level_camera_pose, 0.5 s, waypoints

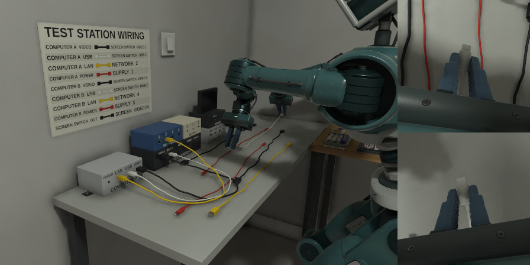R 452 347 1622, 26 87 43, 86 0 -51, 16. L 121 358 1090, -30 86 -42, -82 0 58, 15. Base. Camera 420, 0 27 96, 100 -1 0
R613587656526587543586500449016 L530590522470586458418500558015 B500500500

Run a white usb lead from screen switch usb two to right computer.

R607567633512587548597499476000 L535570518461586468438500578000
